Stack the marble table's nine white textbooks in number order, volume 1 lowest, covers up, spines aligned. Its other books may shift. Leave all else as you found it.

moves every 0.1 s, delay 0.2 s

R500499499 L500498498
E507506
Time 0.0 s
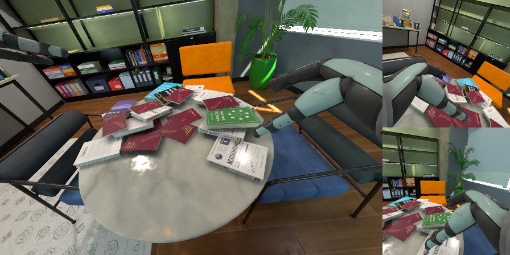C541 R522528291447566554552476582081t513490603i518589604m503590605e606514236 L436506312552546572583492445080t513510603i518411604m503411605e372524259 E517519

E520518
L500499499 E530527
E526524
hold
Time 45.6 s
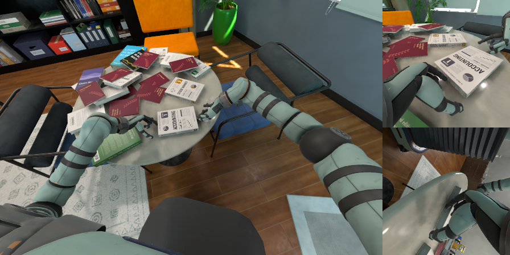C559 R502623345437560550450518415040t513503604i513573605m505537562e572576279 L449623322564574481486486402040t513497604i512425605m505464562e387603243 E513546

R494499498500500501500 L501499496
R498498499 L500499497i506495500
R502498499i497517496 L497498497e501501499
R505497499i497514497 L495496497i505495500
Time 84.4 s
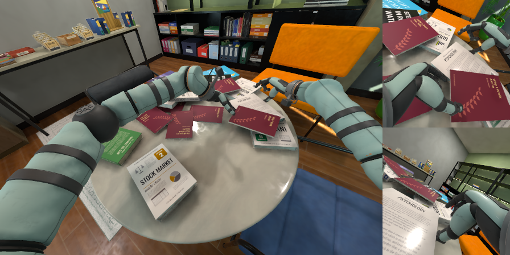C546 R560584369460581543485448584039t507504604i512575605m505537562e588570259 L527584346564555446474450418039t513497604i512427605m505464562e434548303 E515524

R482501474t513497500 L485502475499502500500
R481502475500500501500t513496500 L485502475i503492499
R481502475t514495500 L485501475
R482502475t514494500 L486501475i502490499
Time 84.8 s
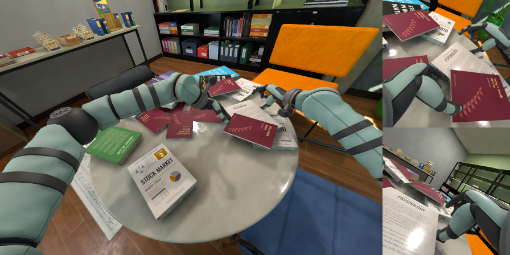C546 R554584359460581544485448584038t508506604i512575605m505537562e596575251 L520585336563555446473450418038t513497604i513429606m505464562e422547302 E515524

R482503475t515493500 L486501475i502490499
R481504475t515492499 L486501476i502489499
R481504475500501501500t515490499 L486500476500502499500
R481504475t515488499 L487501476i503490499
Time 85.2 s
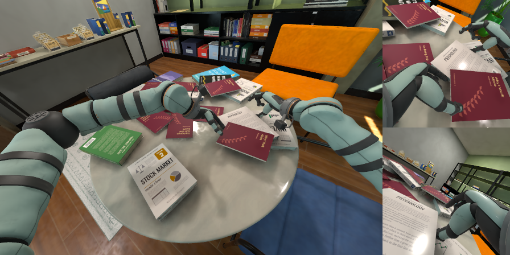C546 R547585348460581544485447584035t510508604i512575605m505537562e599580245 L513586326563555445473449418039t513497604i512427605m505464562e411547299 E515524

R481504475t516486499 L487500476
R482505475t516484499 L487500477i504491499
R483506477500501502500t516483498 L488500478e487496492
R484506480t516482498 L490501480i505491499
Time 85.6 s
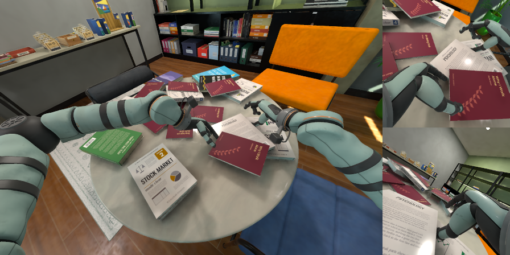C546 R540585338461581544485447584034t511510604i512575605m505537562e600585241 L506587315563555445473449418040t513497604i511425605m505464562e402546295 E515524

R485507482t516480497 L492501483501502500500
R486508484t515479497 L493501485
R487508486t514478497 L495500487i506490499
R487508487t513476497 L496500488
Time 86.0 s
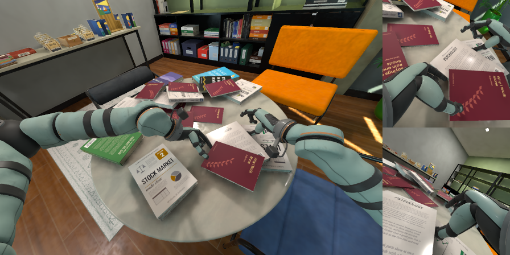C546 R535586330461580545486447583033t513510604i512575605m505537562e599590237 L500589308562556445473450418040t513497604i511425605m505464562e396544291 E515524

R488509488t513475496 L496500489
R490509491t513473496 L498500491
R492509494t512471495 L500500494
R495509498 L500500497
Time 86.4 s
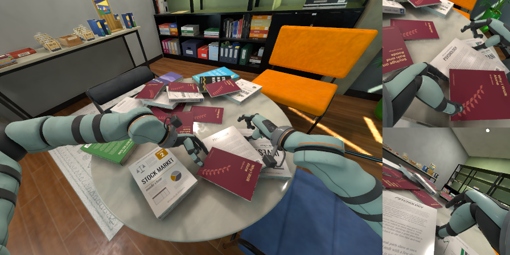C546 R532586325461580545486447583030t513513605i512575605m505537562e598593235 L497589302562556445473450418040t513497604i513425605m505464562e392543289 E515524

R499509500t511470494 L498500498i505489498
R502508501t511472495 L496499498
R504507502t508474495 L494497497
R502503502t504477496 L496493497500501499500i503493499
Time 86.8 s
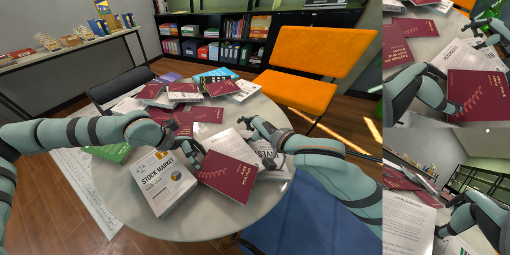C546 R532586324460580544486447584032t516512604i512575605m505537562e598594235 L495589301562556445472450418041t513497604i515424605m505464562e390543287 E515524

R500497500t499480496 L499489498i501497500
R500488499t495485497 L500482499i500501501
R501480500t494490498 L499476498i500503501
R503476500t495497499 L497474497i499505501
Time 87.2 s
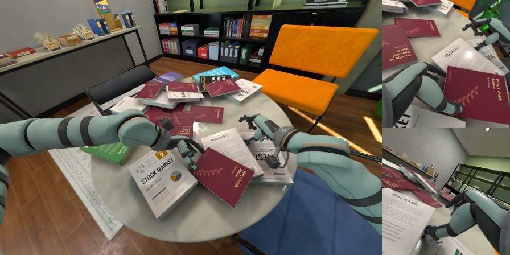C546 R533585324460580544487448584043t524501603i512575605m505537562e599592234 L493587300562555444472450418045t513497604i516415604m505464562e388541285 E515524

R504478499t495504502 L495479496i498506501
R503487500t495510503 L497487498i497506500
Rt497510503
R501499500t498507502
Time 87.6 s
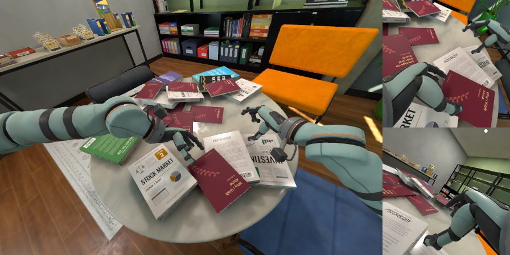C546 R534577324460580545487447584052t517492601i512575605m505537562e601588237 L492577299562555445471450418043t513497604i515420605m505464562e386537283 E515524

Rt499504501
hold
Rt499501500
R500500499 L500500499
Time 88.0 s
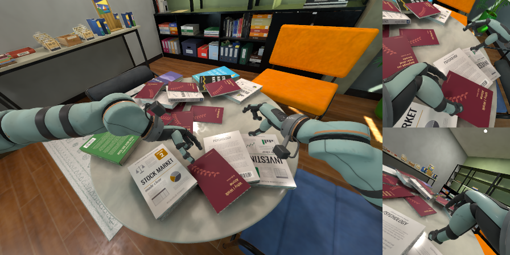C546 R534576324460580545487447584041t513502604i512575605m505537562e601587237 L492576299562555444471450418041t513497604i513424605m505464562e386536282 E515524

R501500501
hold
hold
hold
R500493499
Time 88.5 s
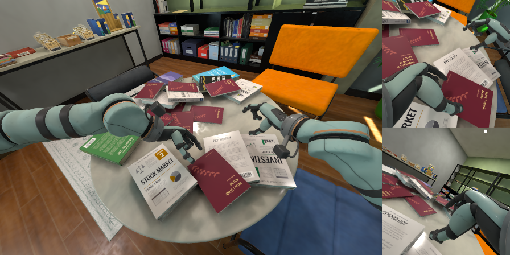C546 R534576325460580545487447584041t513503604i512575605m505537562e601587238 L491577299562555444471450418041t513497604i513424605m505464562e386536282 E515524

R500484499
R500473499
R500463499
R500456499
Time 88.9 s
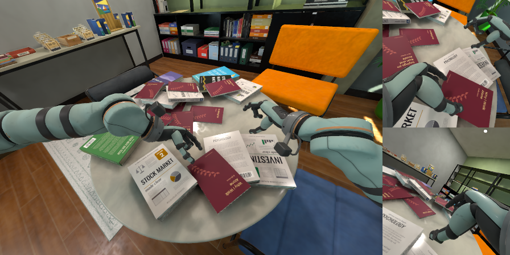C546 R534573325460580545487447584041t513503604i512575605m505537562e601585239 L491577299562555444471450418041t513497604i513424605m505464562e386536283 E515524

R500453499
R500455499
R500460499
R500469498
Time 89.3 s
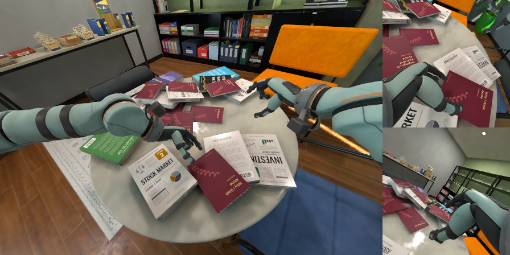C546 R534555325460580545487447584041t513503604i512575605m505537562e603573246 L491577299562555444471450418041t513497604i513424605m505464562e386536283 E515524

R500479498 L501499499
R500489499
hold
hold
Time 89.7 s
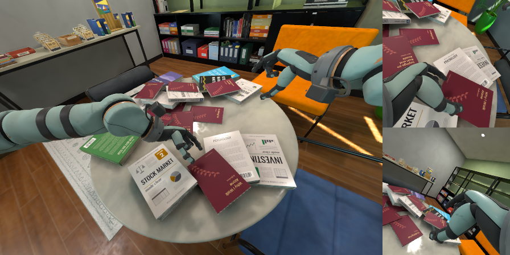C546 R534542324460580545487447584041t513503604i512575605m505537562e603564250 L492577299562555444471450418041t513497604i513424605m505464562e386536283 E515524

B500500501
B496501508
B489502521
B481502535
R497496496 B474502548
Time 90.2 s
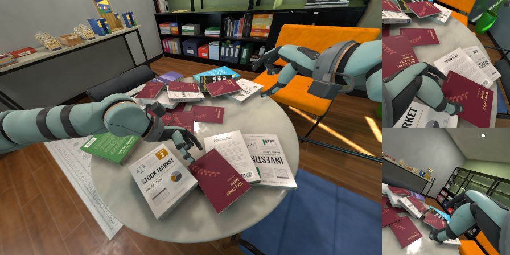C546 R534542324460580544487447584041t513503604i512575605m505537562e602563250 L492577299562555444471450418041t513497604i513424605m505464562e385536282 E515524

B469503558
B465504565
B463503569
B463503570
